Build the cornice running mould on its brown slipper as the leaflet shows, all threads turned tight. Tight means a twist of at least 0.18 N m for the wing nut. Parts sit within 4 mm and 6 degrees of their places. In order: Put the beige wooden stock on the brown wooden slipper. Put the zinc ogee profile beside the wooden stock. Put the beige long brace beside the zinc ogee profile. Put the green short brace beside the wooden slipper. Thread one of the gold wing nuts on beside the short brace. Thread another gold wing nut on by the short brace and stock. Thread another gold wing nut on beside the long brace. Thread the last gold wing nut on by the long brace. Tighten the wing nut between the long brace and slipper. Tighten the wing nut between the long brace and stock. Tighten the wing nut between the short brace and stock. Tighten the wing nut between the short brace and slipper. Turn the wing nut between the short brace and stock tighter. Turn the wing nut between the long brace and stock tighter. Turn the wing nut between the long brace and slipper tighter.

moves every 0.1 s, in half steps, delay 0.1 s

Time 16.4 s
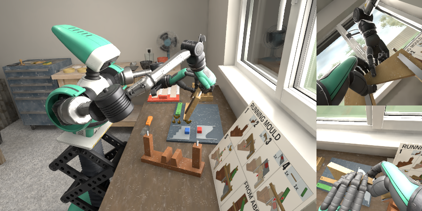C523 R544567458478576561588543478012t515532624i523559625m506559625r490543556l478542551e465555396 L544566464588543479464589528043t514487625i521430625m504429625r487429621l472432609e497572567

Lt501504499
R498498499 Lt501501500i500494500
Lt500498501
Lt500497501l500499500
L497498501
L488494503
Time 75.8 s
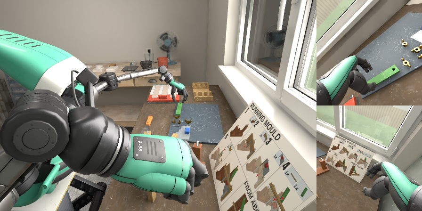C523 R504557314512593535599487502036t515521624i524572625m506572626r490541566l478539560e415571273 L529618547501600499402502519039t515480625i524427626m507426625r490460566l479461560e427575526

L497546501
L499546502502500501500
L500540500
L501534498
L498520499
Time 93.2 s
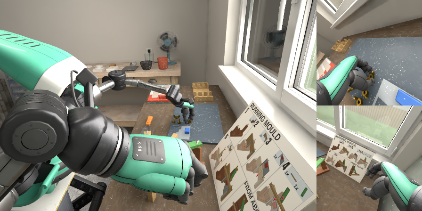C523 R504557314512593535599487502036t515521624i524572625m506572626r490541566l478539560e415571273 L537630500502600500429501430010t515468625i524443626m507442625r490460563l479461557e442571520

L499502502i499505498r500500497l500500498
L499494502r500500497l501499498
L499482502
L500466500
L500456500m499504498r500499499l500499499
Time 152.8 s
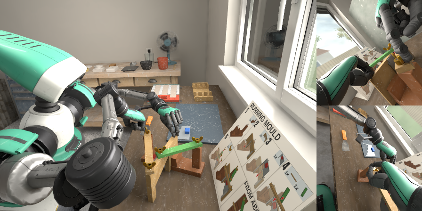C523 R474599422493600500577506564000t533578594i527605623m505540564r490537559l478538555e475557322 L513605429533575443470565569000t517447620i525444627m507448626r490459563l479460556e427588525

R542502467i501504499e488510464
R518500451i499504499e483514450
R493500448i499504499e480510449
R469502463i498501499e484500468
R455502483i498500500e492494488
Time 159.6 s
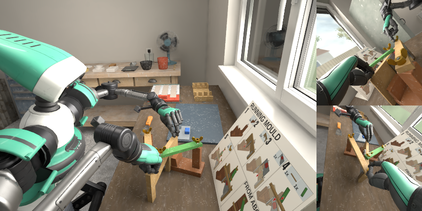C523 R485599365484598510572505570000t533578594i531608622m505540564r490537559l478538555e431573276 L513605429533575443470566569000t517447620i525444627m507447626r490459563l479460556e427588525

R494502451
R469500463i498500500
R455500483
R455502512
R466502535i500498501
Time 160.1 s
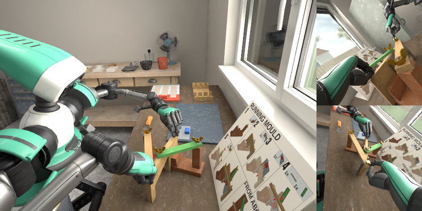C523 R479600357484598510572505569000t533578594i529614619m505540564r490537559l478538555e420574273 L513605429533575443470565569000t517447620i525444627m507448626r490459563l479460556e427588525

R491500549
R516502551i502498501
R540502536i503501500
R553502514
R550502483i501504499
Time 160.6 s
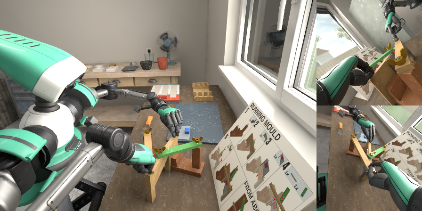C523 R481600367484598509572505569000t533578594i529607622m505540564r490537559l478538555e429574275 L513605429533575443470565569000t517447620i525444627m507447626r490459563l479460556e427588525

R537502462
R512502450i498503499
R484502453i498502499
R462502469
R452500493i499498501
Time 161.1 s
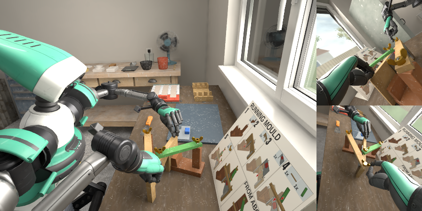C523 R484600357484598510572505569000t533578594i529614620m505540564r490537559l478538555e424574274 L513605429533575443470565569000t517447620i525444627m507448626r490459563l479460556e427588525

R458500520i499496502
R473500540i500495502
R499502550i502495502
R523504550i503499500
R544504529i503501499e560500517
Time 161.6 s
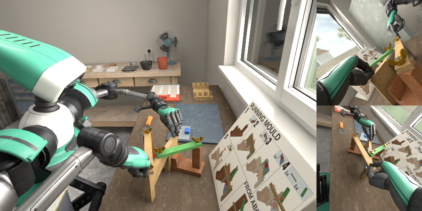C523 R477600365484598509572505569000t533578594i527605623m505540564r490537559l478538555e423574274 L513605429533575443470565569000t517447620i525444627m507448626r490459563l479460556e427588525

R556502504i503505498e538494513
R549500476
R531502457i500505498
R501502450i499503499
R476502456i498501500
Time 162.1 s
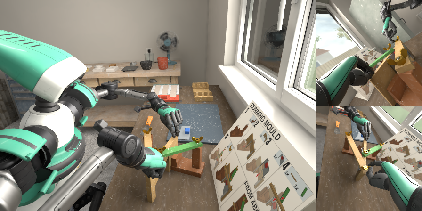C523 R487600361484598510572505570000t533578594i531611620m505540564r490537559l478538555e429574275 L513605429533575443470566569000t517447620i525444627m507447626r490459563l479460556e427588525

R458500476i498499501
R454500499i498497501
R466500515
R483502523i500496502
R494502517i501496502
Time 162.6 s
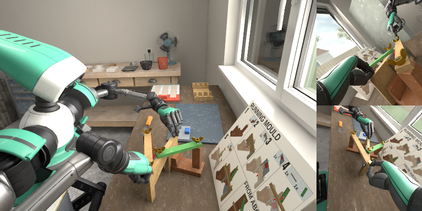C523 R477600359484598510572505569000t533578594i527612620m505540564r490537559l478538555e418574273 L513605429533575443470565569000t517447620i525444627m507448626r490459563l479460556e427588525

R501502507i502497501
R506502496i503498500
R511498492i503499500
R516486494i502501500
R522472501i500502500
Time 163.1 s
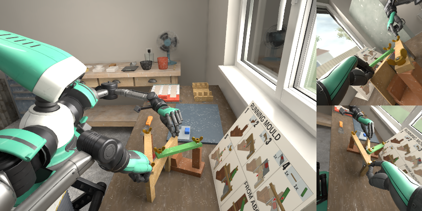C523 R478600359484598510572505569000t533578594i529608622m505540564r490537559l478538555e419574273 L513605429533575443470565569000t517447620i525444627m507448626r490459563l479460556e427588525

R523464513
R518466519
R511480514
R506492505
hold
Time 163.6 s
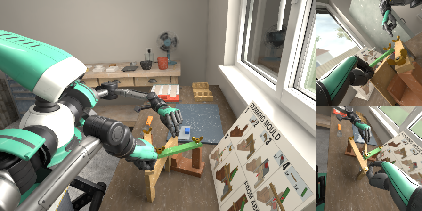C523 R482592362484598510572505569000t533578594i529610622m505540564r490537559l478538555e427572275 L513605429533575443470565569000t517447620i525444627m507447626r490459563l479460556e427588525

hold
R512490517498498499500
R524480538496498498500
R537484563494496495500
R538498579492492489500e593482547
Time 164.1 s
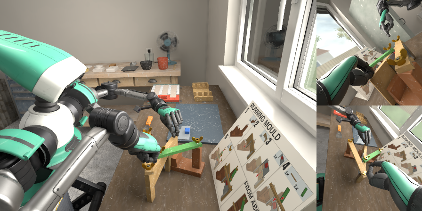C523 R485589367485599508571505570000t533578594i529610622m505540564r490537559l478538555e434572277 L513605429533575443470565569000t517447620i525444627m507448626r490459563l479460556e427588525

R532512574492492489500
R521520554494494493500
R511518529
hold
hold
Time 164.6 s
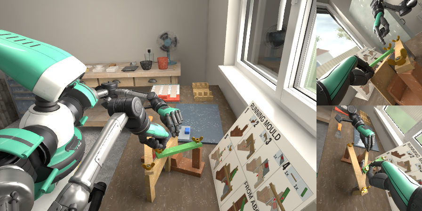C523 R490592381490599502568505573000t533578594i529610622m505540564r490537559l478538555e452569287 L513605429533575443470565569000t517447620i525444627m507448626r490459563l479460556e427588525

hold
R497510483
R491520472
R492530474
R495532487
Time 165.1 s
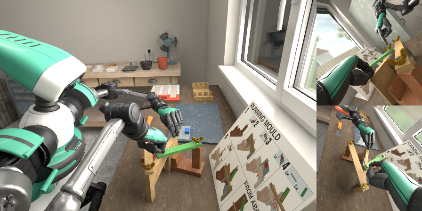C523 R489596377490600502568505573000t533578594i529610622m505540564r490537559l478538555e447571283 L513605429533575443470565569000t517447620i525444627m507448626r490459563l479460556e427588525

R493522501
R488510512
R487502529
R492500540
R513502543
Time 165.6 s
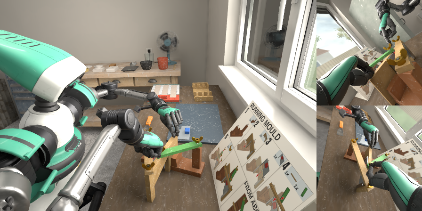C523 R486598380490600502568505573000t533578594i527608622m505540564r490537559l478538555e447572283 L513605429533575443470565569000t517447620i525444627m507448626r490459563l479460556e427588525

R539502536i502502499
R552502511i502502499
R551502484
R534500461500502500500i499503498
R512500450i498504498
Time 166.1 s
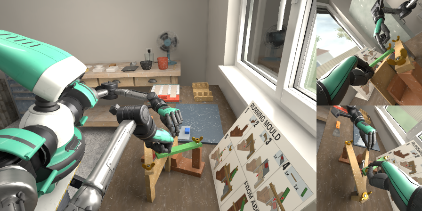C523 R495599383490599502567505574000t533578594i531609622m505540564r490537559l478538555e455572289 L513605429533575443470565569000t517447620i525444627m507447626r490459563l479460556e427588525

R484502453
R462502467
R452502493i499499500e471490482
R456502519
R474502541i501498501
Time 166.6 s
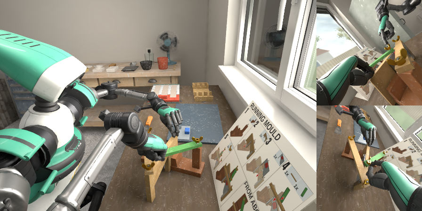C523 R488599376491600502568505573000t533578594i527614619m505540564r490537559l478538555e445572282 L513605429533575443470565569000t517447620i525444627m507448626r490459563l479460556e427588525

R496502551i502495502
R522502548i503499501
R545500532i503499500
R553500505i503504499
R549502476i501503499
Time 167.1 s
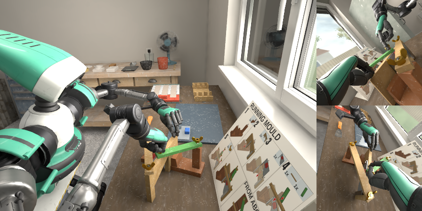C523 R492599386490599502568506573000t533578594i530606622m505540564r490537559l478538555e455572289 L513605429533575443470565569000t517447620i525444627m507447626r490459563l479460556e427588525

R529502456i499504499
R506502450
R478502457i498501500
R459502474i498499501
R453500502
